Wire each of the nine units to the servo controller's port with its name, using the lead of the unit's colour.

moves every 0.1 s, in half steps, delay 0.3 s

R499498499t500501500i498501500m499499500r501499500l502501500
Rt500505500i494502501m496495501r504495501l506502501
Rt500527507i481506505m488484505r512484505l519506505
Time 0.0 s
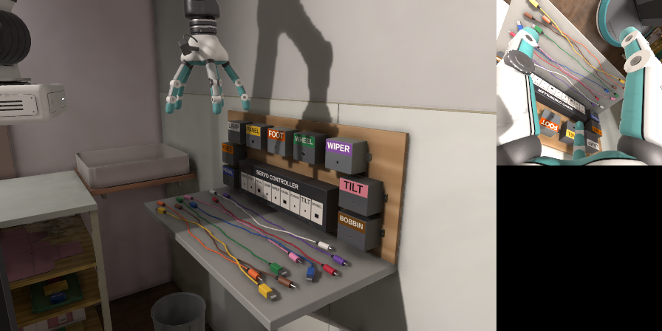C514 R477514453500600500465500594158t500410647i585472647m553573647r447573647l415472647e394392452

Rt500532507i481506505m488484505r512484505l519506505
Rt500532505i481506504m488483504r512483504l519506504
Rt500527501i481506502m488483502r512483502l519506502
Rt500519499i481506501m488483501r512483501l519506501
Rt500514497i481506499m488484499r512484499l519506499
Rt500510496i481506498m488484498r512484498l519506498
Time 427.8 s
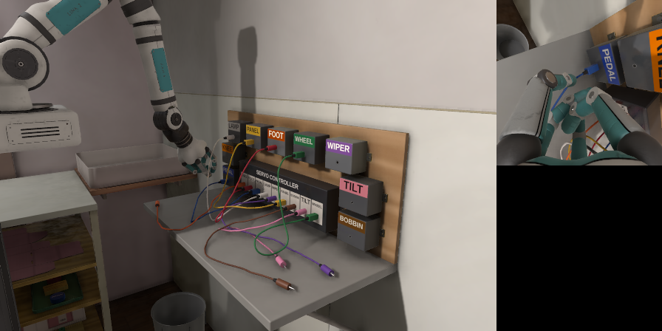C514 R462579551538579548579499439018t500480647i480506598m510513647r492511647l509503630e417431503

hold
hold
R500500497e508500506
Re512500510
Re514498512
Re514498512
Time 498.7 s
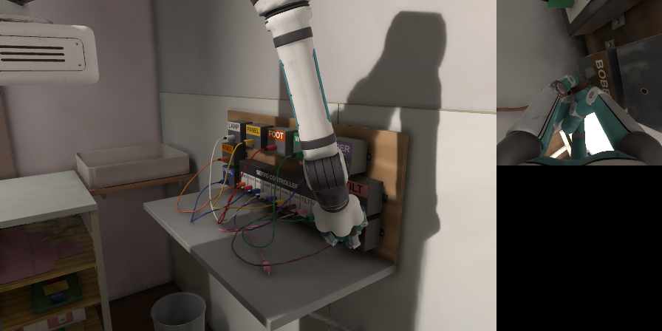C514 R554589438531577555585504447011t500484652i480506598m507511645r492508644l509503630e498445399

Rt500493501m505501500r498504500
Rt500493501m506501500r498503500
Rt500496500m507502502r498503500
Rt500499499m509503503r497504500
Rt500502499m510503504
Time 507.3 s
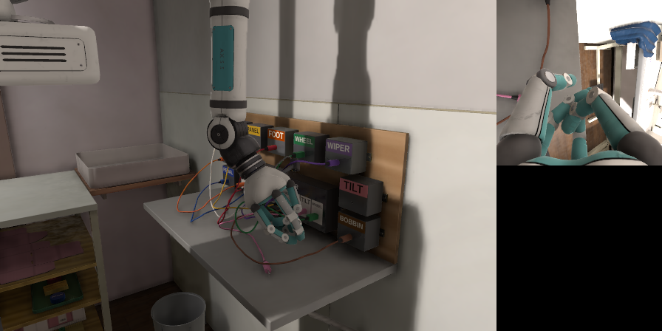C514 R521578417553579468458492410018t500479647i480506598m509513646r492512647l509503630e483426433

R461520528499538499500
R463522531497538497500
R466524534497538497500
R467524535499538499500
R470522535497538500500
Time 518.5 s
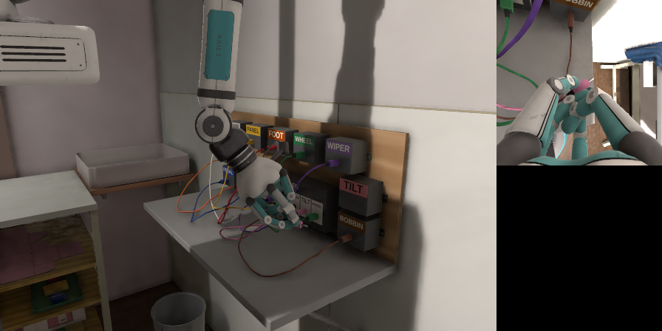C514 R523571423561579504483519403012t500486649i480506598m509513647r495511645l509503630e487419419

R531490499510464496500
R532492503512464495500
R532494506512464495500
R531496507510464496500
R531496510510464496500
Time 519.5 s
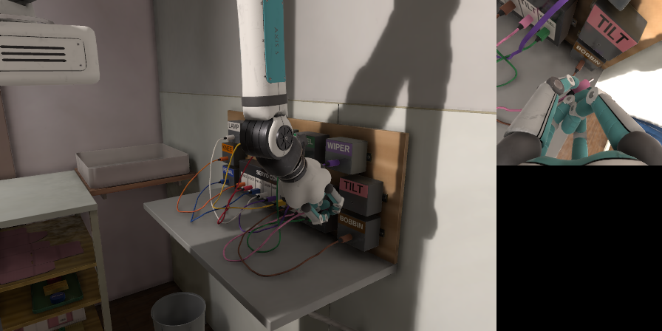C514 R541567427547569555546534418012t500486649i480506598m509513647r495511645l509503630e494424391

R523502519509470495500
R518502519506480497500
R511500515
R504498510
R500498503
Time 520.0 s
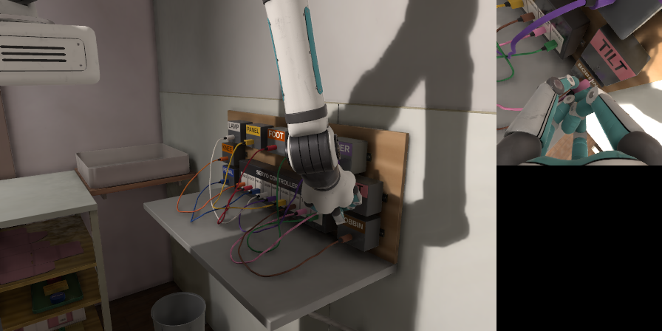C514 R548568432531562572569538438012t500486649i480506598m509513647r495511645l509503630e497433388

hold
hold
hold
hold
R496498501
hold
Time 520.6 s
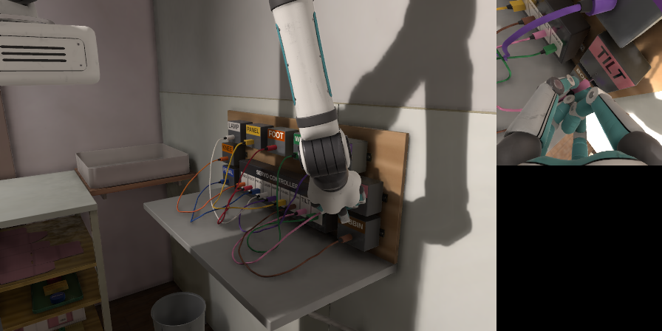C514 R549568434529562573570538439012t500486649i480506598m509513647r495511645l509503630e497433388

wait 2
R507494505498492504500
R514492509497486506500
R512496508498488504500
R507500505
R504502502
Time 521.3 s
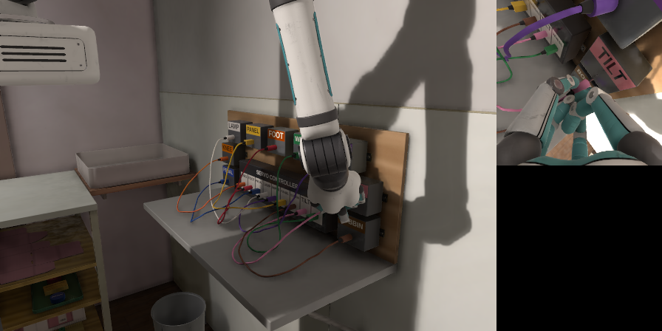C514 R550568435526563573571539442012t500486649i480506598m509513647r495511645l509503630e497433389

R501502501
R499500501503500494500
R501498501505500490500
R503498503500500497500
R506496503495500507500
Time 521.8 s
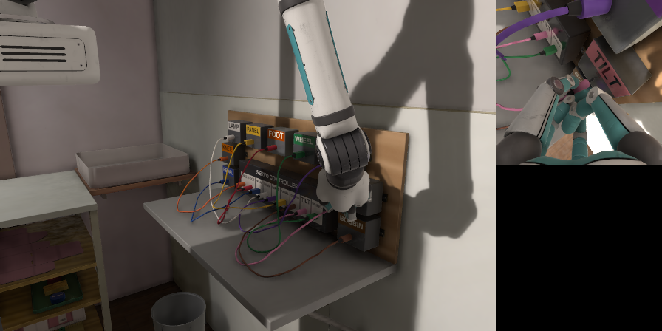C514 R552568436522564574573540444012t500486649i480506598m509513647r495511645l509503630e497435389

R504494504t500508496
hold
hold
Rt500509497
hold
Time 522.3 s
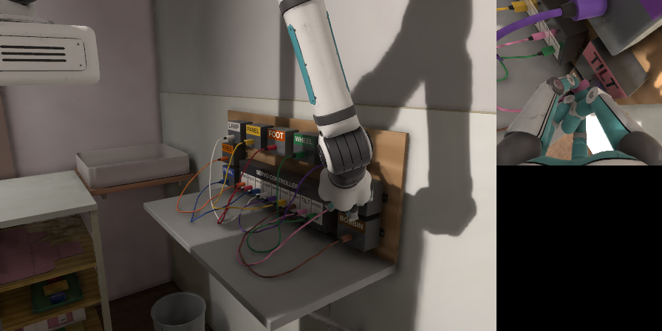C514 R553568436522564574573539444012t500486649i480506598m509513647r494510645l509503630e497435390

hold
hold
R506498503
R508498506
R510498508
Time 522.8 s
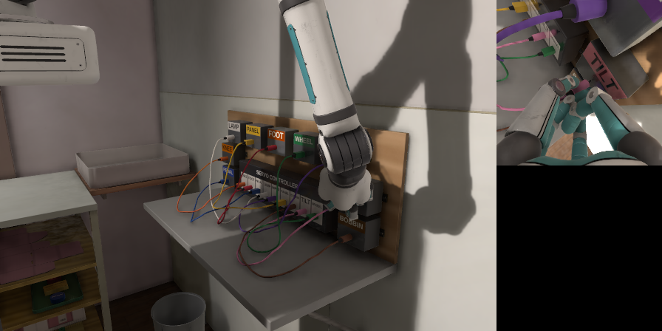C514 R553568436522564574573539444012t500486650i480506598m509513647r495510645l509503630e497435390

R510498508
hold
R507498505
hold
R506498503
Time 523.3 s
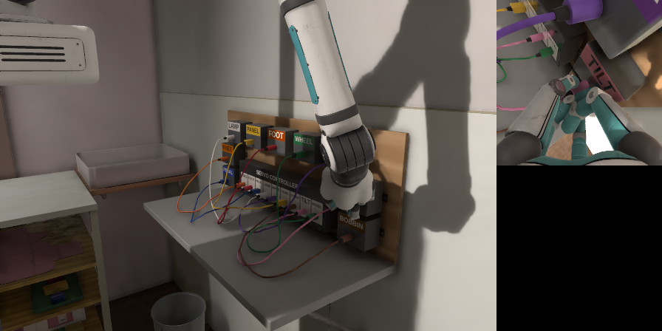C514 R554568437522564574573540445012t500486650i480506598m509513647r493509644l509503630e497436391

Rt500494500m502503500r498503500
Rt500493501
Rt500493501m503503500
Rt500493501m504503500r499504500
Rm506503501r498504500
Rt500499499m508504503
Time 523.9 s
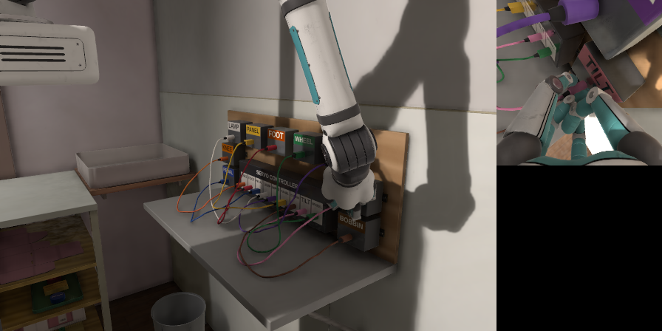C514 R555568438522564574573539444016t500479651i480506598m506511644r491511644l509503630e497436391

Rt500503499m509504504r497503501
Rt500504499m510503504r498503501
Rm510503504r498502500
Rt500501499m510504504
Rt500499501
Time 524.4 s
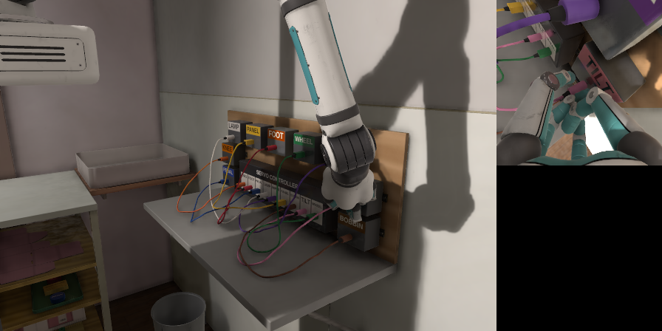C514 R555568438522564574573539444021t500478651i480506598m507511643r489516645l510503629e497436391

Rt500498501
Rt500498501
R501498501499502501500
R500498500501510510500t500499500
R497500500503518519500m508505503
R494500500503524521500m506506503
R493500498503524524500m503508503
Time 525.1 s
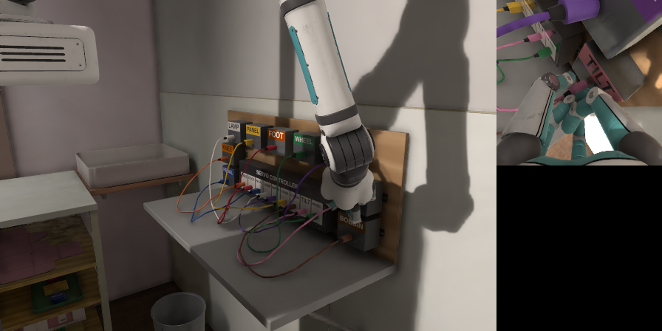C514 R555568438523564573570542442023t500477651i480506598m510511645r487517644l510503629e497435391

R490502498503524524500m500510503
R490502498502524523500t500503499m498504501r500500501
R493500498502514514500t500506497m498499499r501499501
R496498498m499496499
Rt500504497r501499501
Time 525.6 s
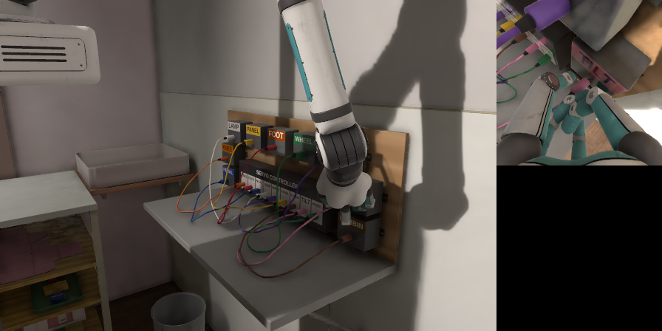C514 R553569437525567570547555431030t500477651i480506598m514520648r487517644l510503629e497434392

Rm499498499r500500501
Rt500508498m498497500r502497500
Rt500515491m498497500r505494496
Rt500515491m498497500r505494496
Rt500512492m498497500r505494496
Rm498497500r504493496
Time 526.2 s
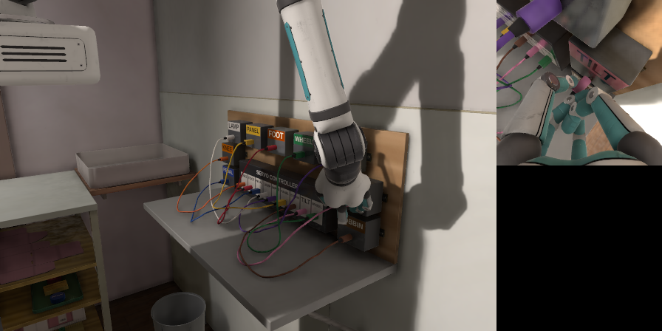C514 R553569437525567570542557430019t500486647i480506598m512516647r489515646l510503629e497433392

hold
hold
Rm498496500
hold
hold
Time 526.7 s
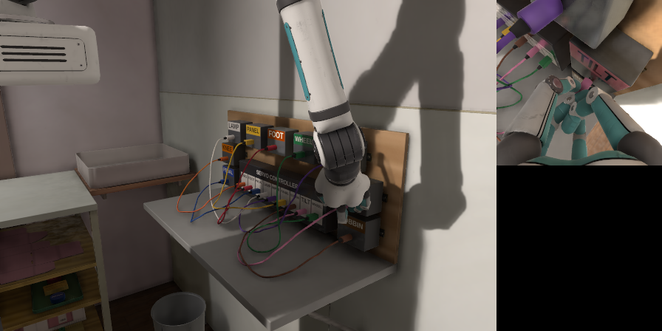C514 R553569437525567570542557430014t500490645i480506598m510515648r490514645l510503629e497433392

R499496501r504494496
R498494504
R501494507
R505494509500500500500m500495498r505494496
R508496509t500509494m501494498r506494496
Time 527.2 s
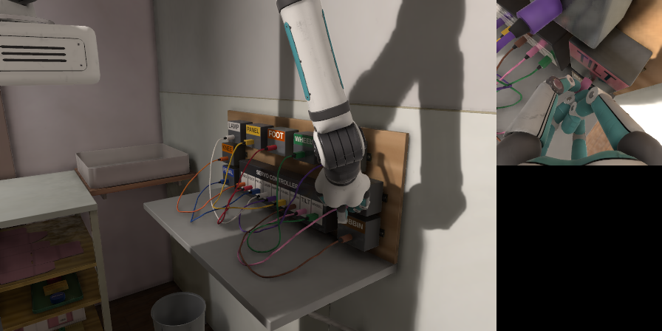C514 R553569437525567570542557430014t500490645i480506598m510514649r490514645l510503629e497433392

R511496509m503493498
R512496510
R515496511
hold
hold
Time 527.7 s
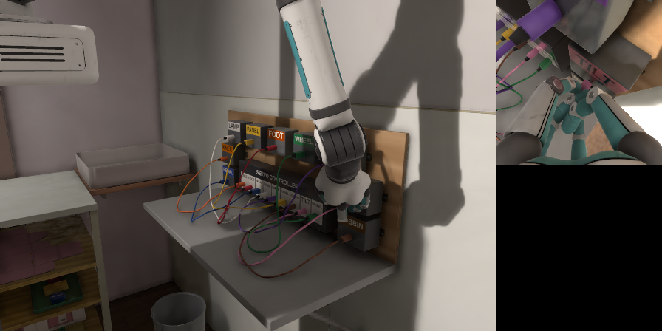C514 R553568438524568569542557429015t500492643i480506598m507517649r487515645l510503629e497433393

hold
hold
Rt500513492m499491498r507495500
Rt500521485m493483490r509493497
Rm494482490r509492496
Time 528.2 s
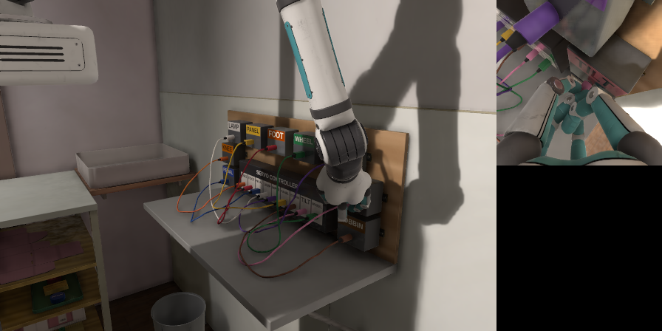C514 R554569439524568569541558429015t500492643i480506598m506517649r486514645l510503629e497433394

R510496505t500518487m497481490r509491495
Rt500516489m498480491
Rm499479491
Rr509491495
hold
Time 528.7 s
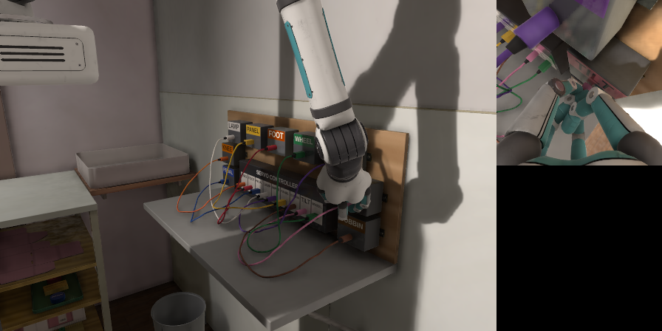C514 R554568440524568570542558430014t500496641i480506598m503519648r486516648l509504629e497433394

hold
R515498505
R518498508
R524496511
R525496512
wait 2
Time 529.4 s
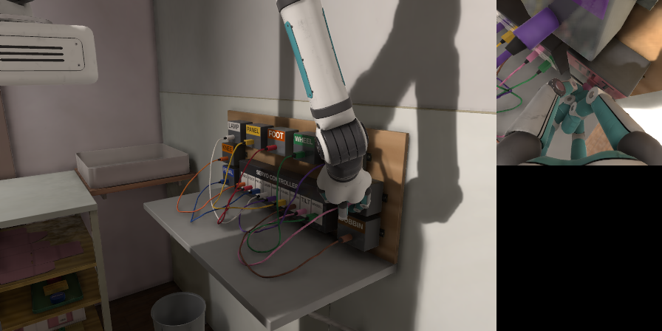C514 R554568440524568570541558430014t500496641i480506598m503519648r486516649l510504629e497434394

R514498503
R506498497
R500500494
R498500491
R495498491
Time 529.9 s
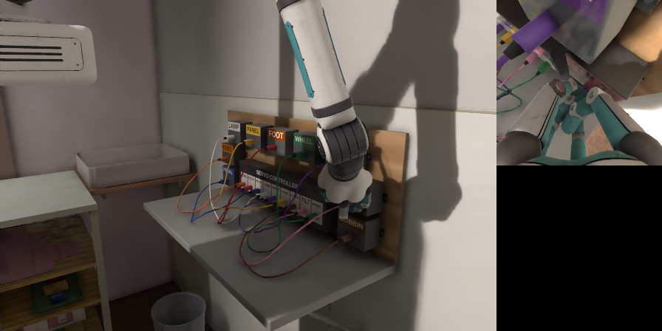C514 R555568440524568570542558430014t500497641i480506598m502520648r486516649l510504629e497433394

hold
R496500493
hold
hold
Rt500488502m516499500r499503499
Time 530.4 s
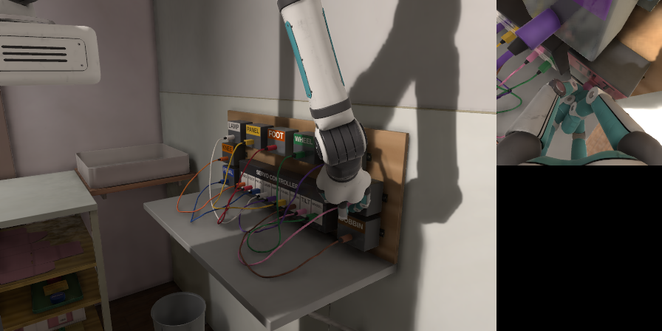C514 R554568440525567570542558430014t500497642i480506598m504520649r487516649l510504629e497433394

Rt500485503r497507499
R496498493t500485503m516499500r497508500
Rt500489501m513500498r499503498
Rt500498501m508500498r502497499
Rt500503500m502499497r502494498
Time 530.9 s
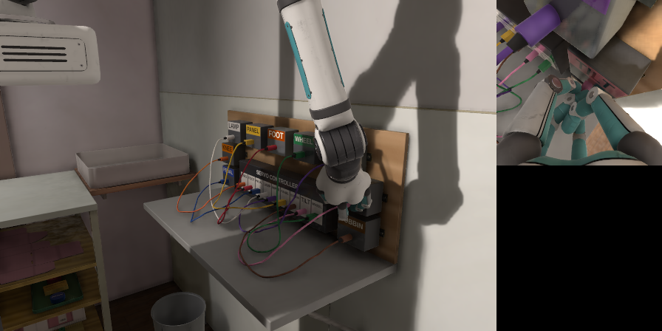C514 R554569439525567570542558430021t500489643i480506598m514518649r487518648l510504629e497433393

R501498501t500505500m494499498
Rm488498500r501497500
Rm485500500
Rm494499501r501499500
Rm502499501r502498500
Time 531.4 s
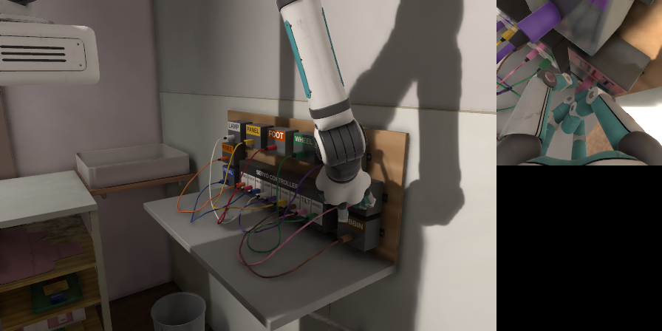C514 R554568439525567570542557430026t500483645i480506598m518517645r487518647l509504629e497433393

Rm509499501r503498499
Rm512499501r503497499
Rm512499501r503497498
R499496493m502500500
R501490480m496501500r502498498
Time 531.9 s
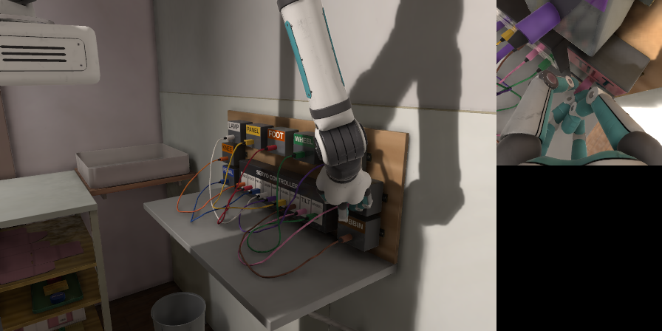C514 R554568439525567570542557430022t500484645i480506598m512516647r488517647l509504629e497433393

R502490482m490503500r501499498
Rm494501500r499501500
Rt500499501m498500499r498502501
Rt500498502m502499500
R497498497
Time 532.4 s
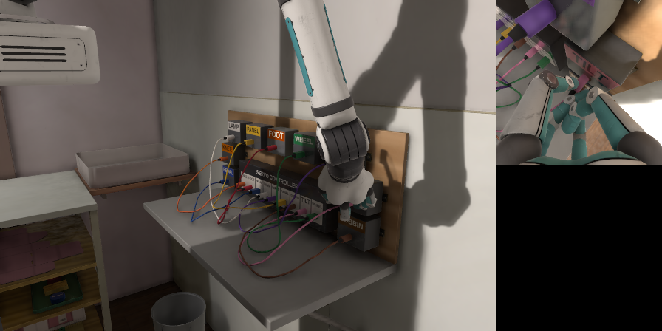C514 R554567436525567570542557430020t500484644i480506598m511517647r490514645l509504629e496432391

R496496493r499501501
R493486477496498496500
R485472460491496490500
R473466449484494482500
R458470451477490478500
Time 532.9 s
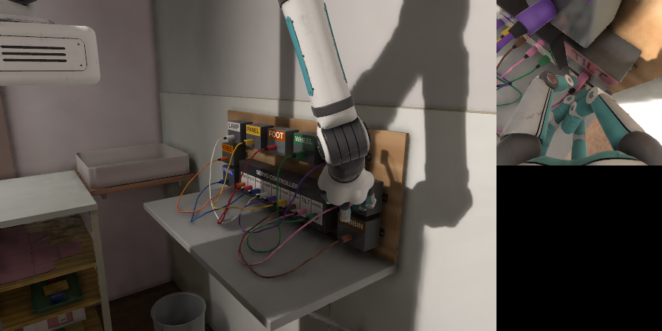C514 R554567435525567570542557430023t500482646i480506598m512517647r488516646l509504629e496432391

R448474455474488475500
R442478461473488473500
R438482465473488473500
R436484466474488475500
R435484470476488473500
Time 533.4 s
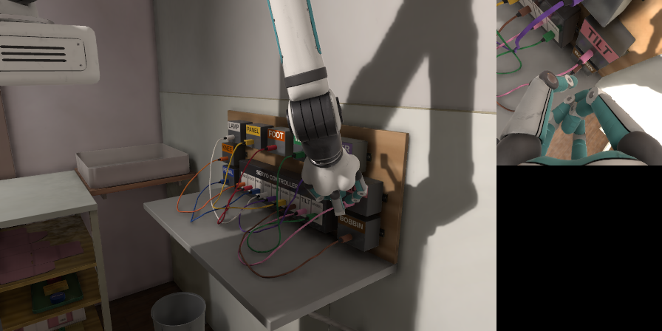C514 R543559421535575557558530425023t500482647i480506598m512517647r488517647l509504629e490415387

R432484476474488472500
R430482483473490473500
R430480491474490475500
R436480496478490479500
R445482496484492485500
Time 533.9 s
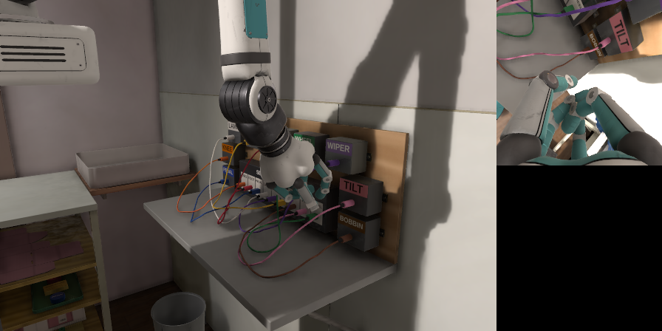C514 R527556414547577544569500427023t500482647i480506598m512517647r488517647l509504629e486407386

R459486497492496491500
R469490499
R483494499
hold
hold
